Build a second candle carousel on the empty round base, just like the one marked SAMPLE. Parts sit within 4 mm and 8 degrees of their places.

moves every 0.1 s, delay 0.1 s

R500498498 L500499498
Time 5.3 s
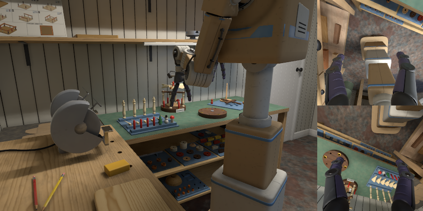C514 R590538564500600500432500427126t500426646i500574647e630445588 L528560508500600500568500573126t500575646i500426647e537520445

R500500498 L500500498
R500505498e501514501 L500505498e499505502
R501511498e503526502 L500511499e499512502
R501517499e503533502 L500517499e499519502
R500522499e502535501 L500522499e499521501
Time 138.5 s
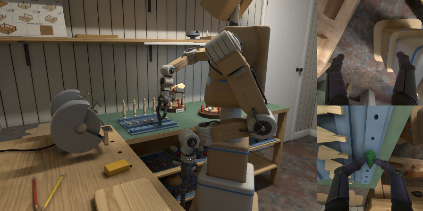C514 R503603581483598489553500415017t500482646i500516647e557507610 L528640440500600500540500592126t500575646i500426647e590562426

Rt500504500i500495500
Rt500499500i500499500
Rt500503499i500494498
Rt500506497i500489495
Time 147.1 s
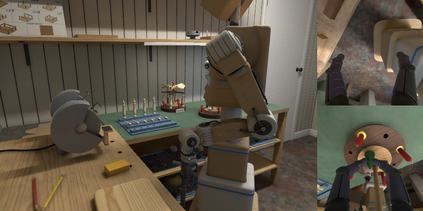C514 R605599662497598480597499477011t500485645i500513646e624501631 L528640440500600500540500592126t500575646i500426647e590562426

Rt500496500i500504500
Rt500491500i500510500
Rt500489500i500512500
Rt500493501i500508501
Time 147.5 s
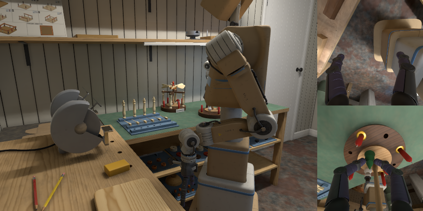C514 R605599662497598480597499477027t500477645i500521646e624501631 L528640440500600500540500592126t500575646i500426647e590562426

Rt500498501
R500495502
R499490507
R496484514500502500500
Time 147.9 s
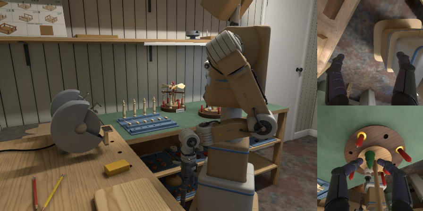C514 R605597663497598480597499477033t500475646i500525647e623501632 L528640440500600500540500592126t500575646i500426647e590562426

R491478520499505500500e462504505
R480474520498509501500e448507503
R467476512497513501500e446507499
R457479502497516501500e457503497
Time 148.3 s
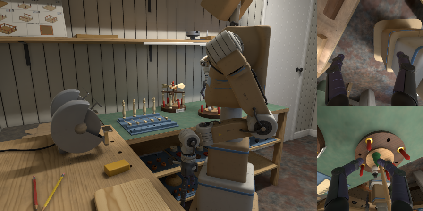C514 R597589671493597478594499466033t500475646i500525647e606502633 L528640440500600500540500592126t500575646i500426647e590562427

R452486489496518501500e477497498
R451494480495520502500e501491501
R451498474495521503500e517493502
R451499473496521504500
